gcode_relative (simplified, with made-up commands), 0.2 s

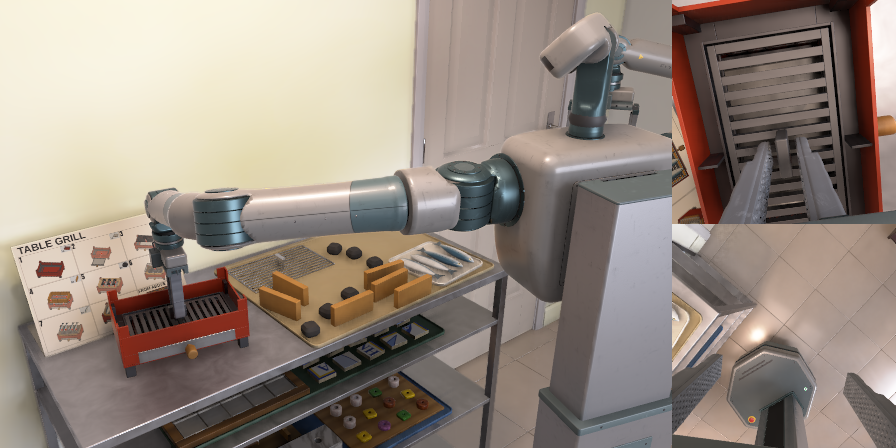R 393 -330 370, 0 0 -100, -64 -77 0, 128. L 453 748 94, 0 0 -100, -99 -11 0, 26. Base. Camera -904 812 873, 87 -29 -40, -32 -95 -1

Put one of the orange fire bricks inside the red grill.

T2 G91 G1 X0.4 Y0.0 Z1.6
